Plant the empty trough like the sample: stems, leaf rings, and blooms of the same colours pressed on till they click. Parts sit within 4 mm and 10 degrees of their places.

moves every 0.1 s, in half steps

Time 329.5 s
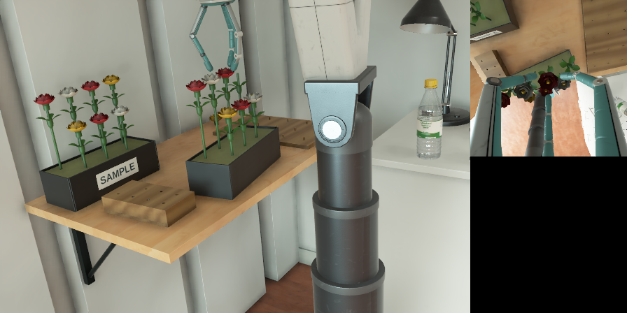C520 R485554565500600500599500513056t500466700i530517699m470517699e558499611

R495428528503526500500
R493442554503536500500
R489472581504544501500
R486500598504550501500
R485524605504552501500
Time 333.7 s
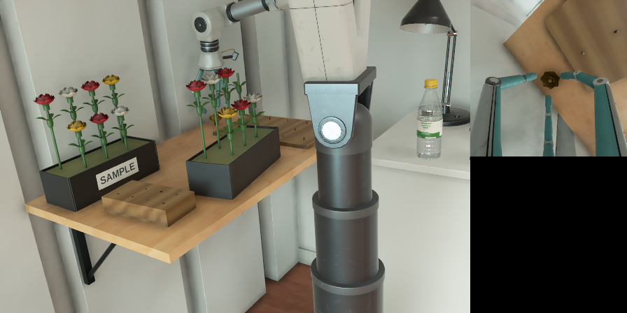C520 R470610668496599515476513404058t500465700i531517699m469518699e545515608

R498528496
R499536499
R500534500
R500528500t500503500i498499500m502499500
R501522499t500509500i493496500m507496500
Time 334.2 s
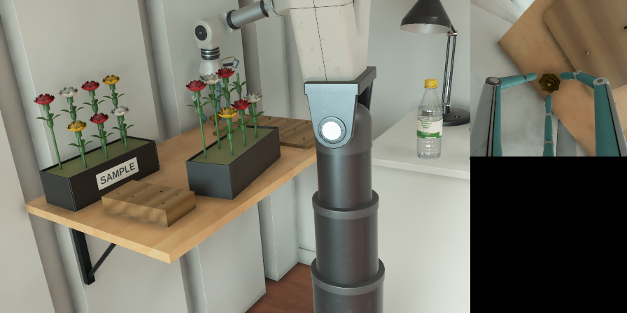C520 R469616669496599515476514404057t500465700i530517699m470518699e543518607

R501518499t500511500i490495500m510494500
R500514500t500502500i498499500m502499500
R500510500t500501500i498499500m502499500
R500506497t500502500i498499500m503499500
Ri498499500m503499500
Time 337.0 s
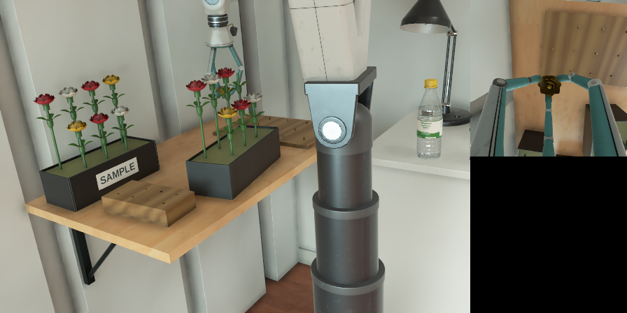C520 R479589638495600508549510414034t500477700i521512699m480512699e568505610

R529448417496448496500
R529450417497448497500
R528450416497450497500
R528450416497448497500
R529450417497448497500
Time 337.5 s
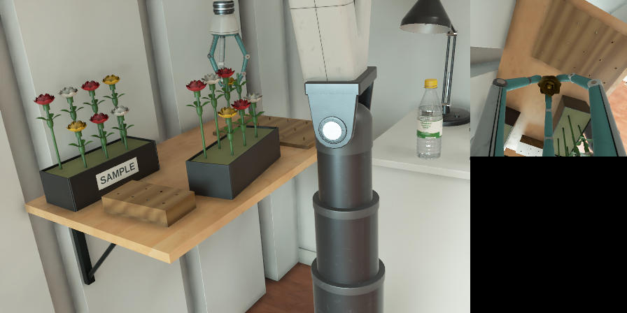C520 R484580622495600505576507435034t500477700i521512699m480512699e576500609

R528450416497448497500
R529450417496448499500
R528450416496448499500
R529450417496448499500
R528450416496448499500
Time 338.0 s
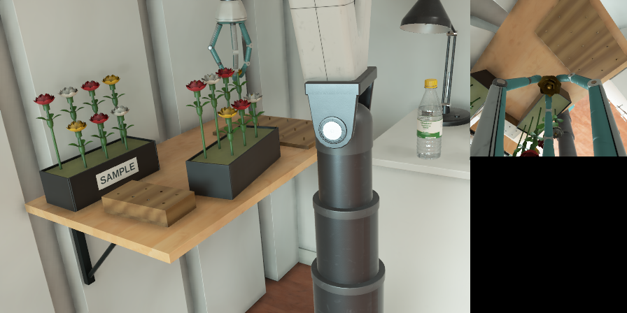C520 R490570607494600501594506466034t500477700i521512699m480512699e582497608

R528452416496448499500
R528452416497448500500
R528454416497448500500
R528452416497448500500
R529454415497450500500
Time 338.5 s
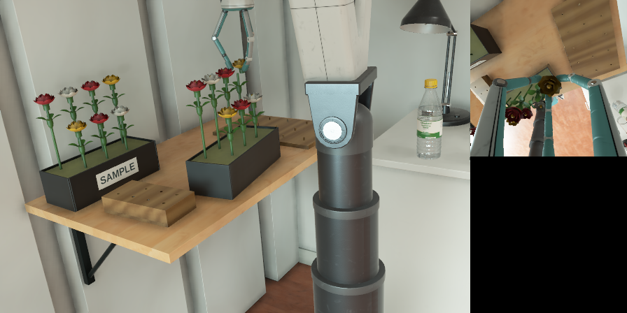C520 R495562591495600498600505500034t500477700i521512699m480512699e586495607

R528454419497450500500
R524462429497458500500
R519470446497468500500
R512480464497480500500
hold
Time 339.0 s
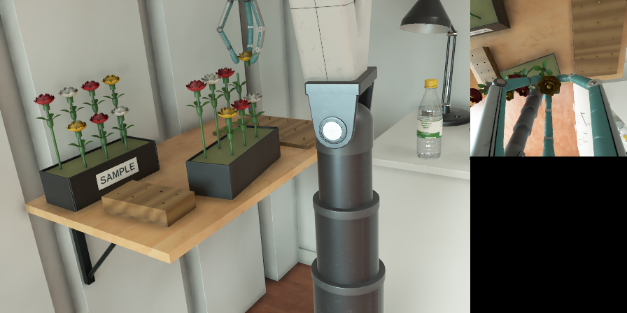C520 R499556579495600495597506523034t500477700i521512699m480512699e587493606

hold
hold
hold
R496500496499500501500
R490500496499500504500
R482504496497500506500
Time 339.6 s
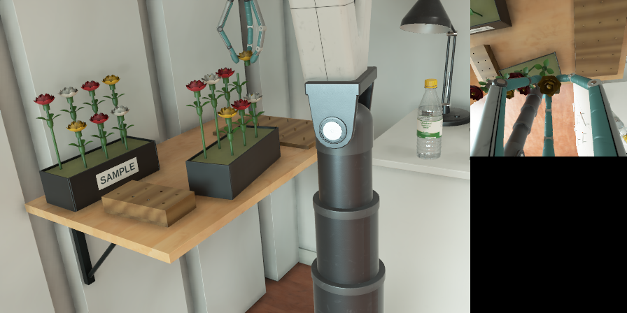C520 R498555579494600494597507524034t500477700i521512699m480512699e587493606

R476506496496500507500
R473508496493500507500
R474508495493500507500
R480510495494500506500
R486512495497500506500
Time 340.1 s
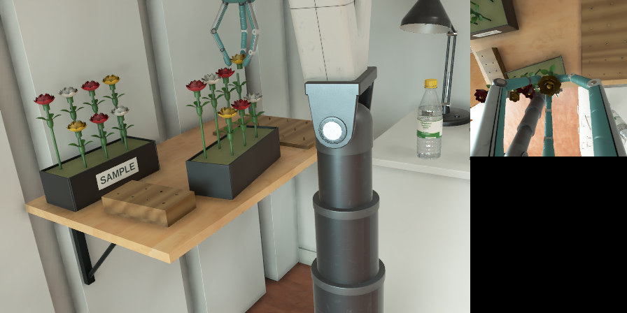C520 R493557579490599491596512524034t500477700i521512699m480512699e586494607

R493512496
R496514496
R500512497499500501500
R501512496
R501508496
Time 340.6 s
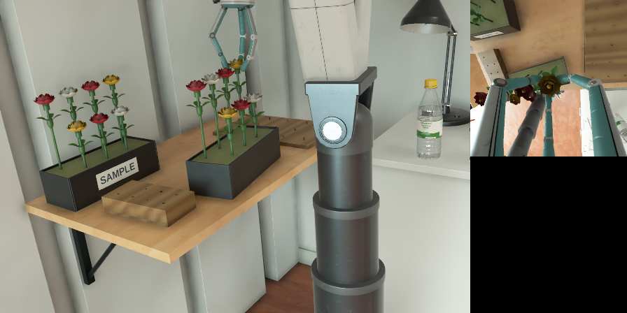C520 R492560579488599490596514524034t500477700i521512699m480512699e586494606

R501504496
hold
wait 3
R500500497
R501502499
R501506499
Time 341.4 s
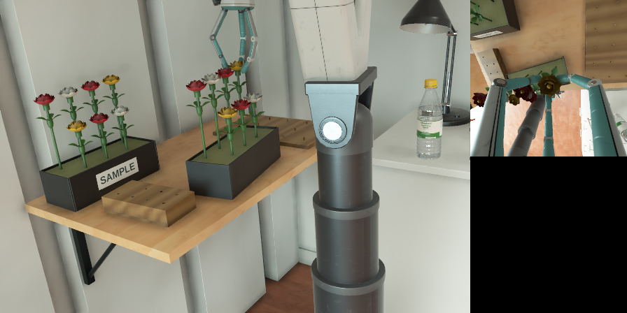C520 R492561578488599489596514524034t500477700i521512699m480512699e586495606

R501506499t500497500i502502500m497502500
Rt500491500i507505500m492505500
Rt500491500i508505500m492505500
Rt500494500
hold
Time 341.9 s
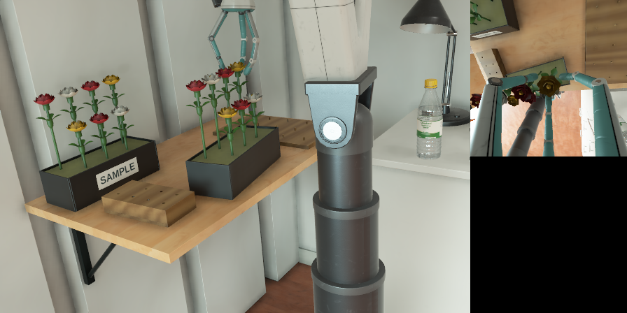C520 R492562579488599489596514524053t500467700i528517699m472516699e587495606

hold
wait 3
R501494496504500496500
R501490496510500490500
R498484496517500483500e451508517
R497478494519500480500
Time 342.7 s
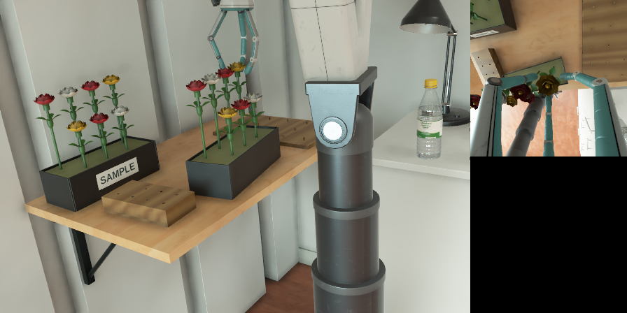C520 R493561579492599493597509524054t500467700i529517699m471517699e583496608

R498468496517500483500
R498460496t500503500i498499500m502499500
R503460497t500509500i493496500m507496500
R503466497t500512500i490494500m510494500
Rt500512500i490494500m510494500
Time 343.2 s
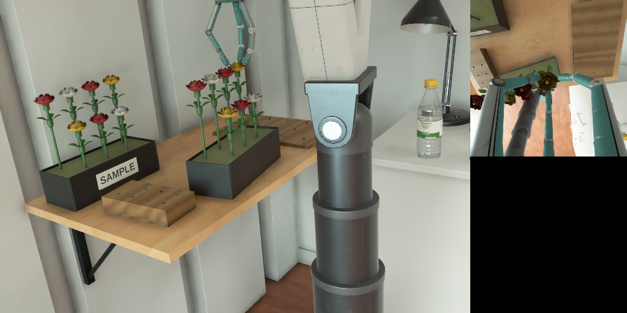C520 R493555579500600500597500524039t500475700i523513699m477513699e575496609

Rt500505500i496498500m504498500
Rt500503500i496498500m504498500
Rt500502500i499499500m501499500
R500496497
hold
Ri498499500m502499500
Rt500499500
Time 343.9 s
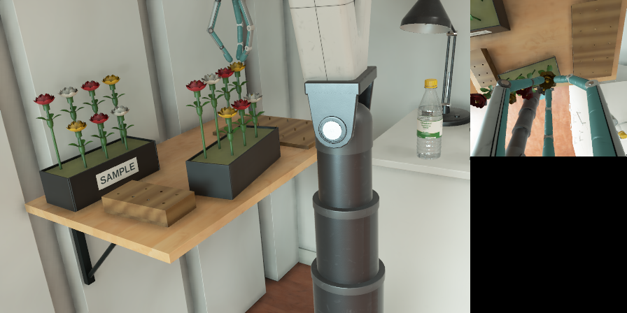C520 R493554579500600500597500524023t500483700i516509699m484509699e574496610

hold
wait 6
R498502493
R497506492
R498512493
R500516494
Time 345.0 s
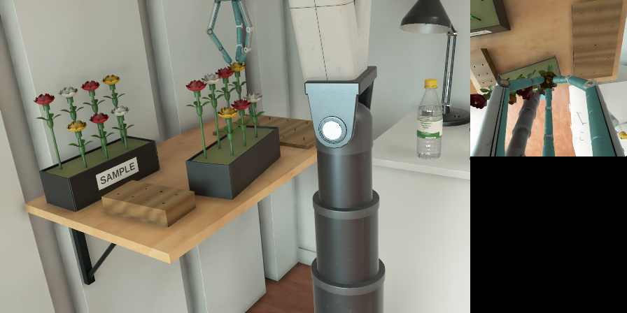C520 R492555579500600500597500524022t500482700i515509699m485508699e574496610

R503520497
R504526498m499501501
R503528500
R503530500t500502500
R503528500t500502500m501500500
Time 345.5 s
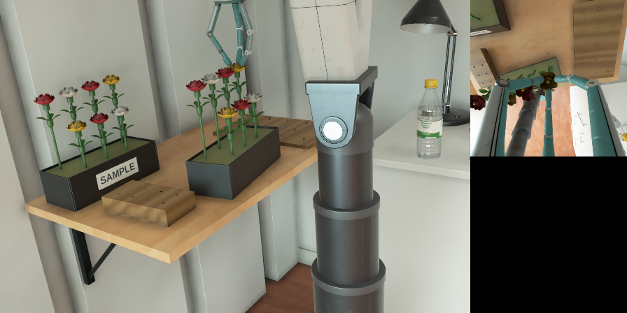C520 R492557579499600500597501524027t500482699i518511700m482510700e575496609

hold
R504518501
R503508500
R503496500
R503486500t500502500i496497499m504497499
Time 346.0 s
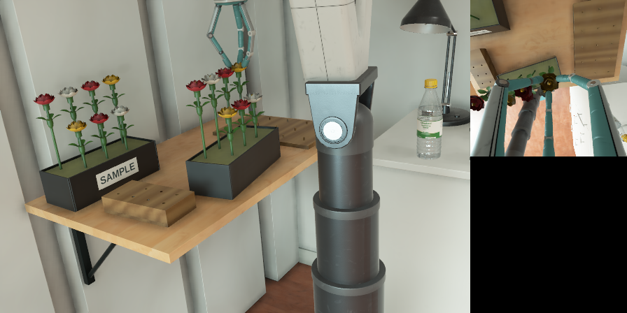C520 R493557579499600500597501524033t500480699i521513700m479513700e575496609

R501482499t500501500i498499500m502499500
R501480496t500499500i500501500m499501500
R501482496t500498500i503502500m497502500
Rt500493500i506503500m494503500
Rt500488500i509504500m491505500
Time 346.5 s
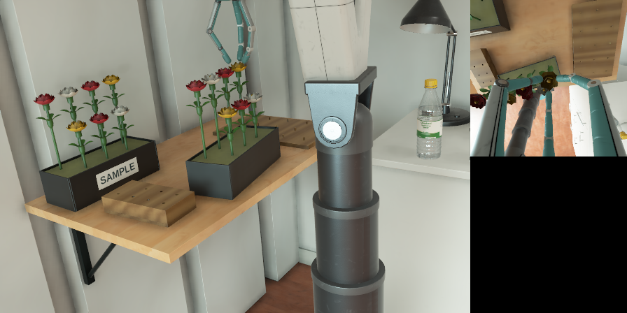C520 R493555579500600500597500524037t500478700i522514700m477514700e575496610

Rt500488500i508504500
Rt500492500i505502499
Ri502501499
hold
hold
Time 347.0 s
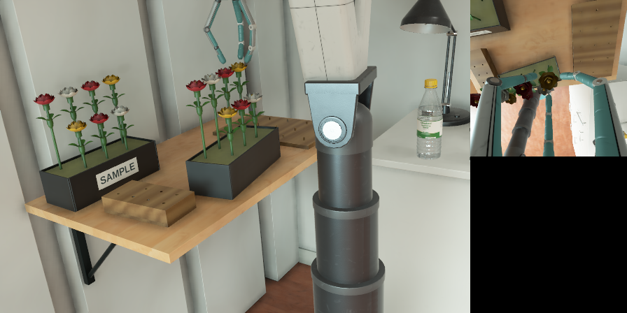C520 R493554579500600500597500524056t500466700i530517699m470518700e574496610

Rm500500499
hold
hold
R501502496
R503508494
R503518494
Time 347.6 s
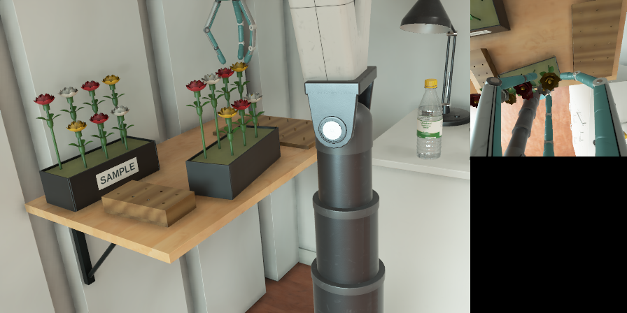C520 R493555579500600500597500524056t500466700i530517699m470518699e574496610

R503524494
R503524494
R501518496t500503500i498499500m502499500
R499510499t500505500i496498500m504498500
R497504500t500505500
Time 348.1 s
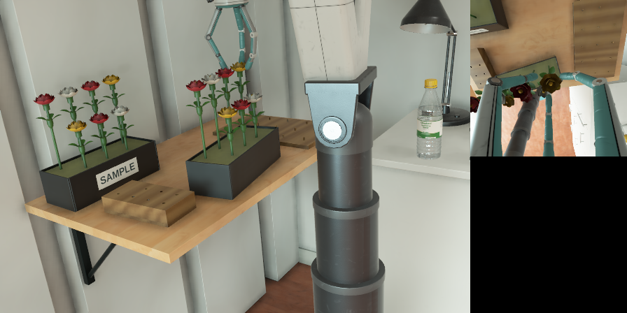C520 R493559579500600500597500524052t500468700i528516699m472517699e575497609

Rt500505500i496497500m504498500
Rt500505500i496497500m504498500
R500498497500506500500t500505500i496498500m504498500
R500498497500512500500t500505500i500501500m499500500
R500498497500516500500t500501500i498500500m501499500
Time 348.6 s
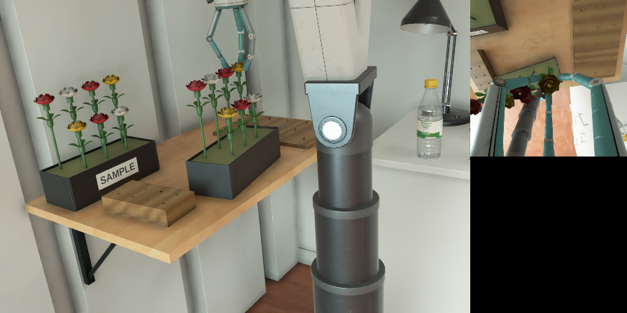C520 R493560579500600500598500522043t500475700i525514700m475515700e575497609

R500498497500518500500t500503499i494497499m505497499
Rm507496499
Ri496497499m505498499
R501496496t500501500i499500500m501500500
Rt500499500i501501500m498501500
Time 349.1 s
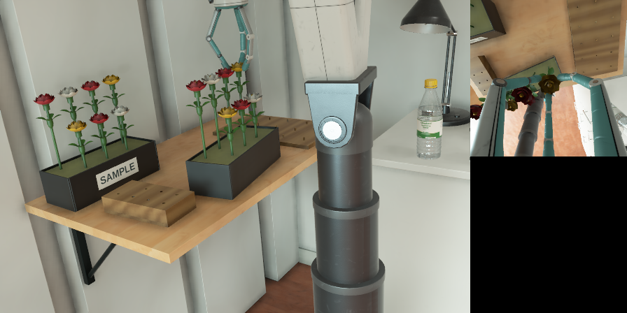C520 R493560579500600500599500515041t500476700i525514700m475514700e575497609

Rt500498500i502502500m498501500
Rt500497500i502502500m497501500
Ri502502500m498501500
Rt500496500i501500500m499501500
Ri499499500m501500500
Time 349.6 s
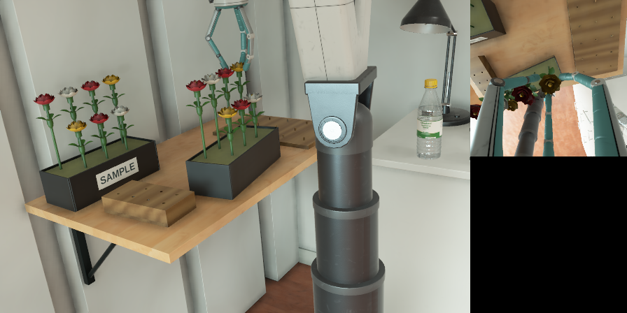C520 R493559579500600500599500514049t500471700i527516700m472516700e575497609

Rt500498500m503499500
hold
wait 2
R498498496
hold
R496498496
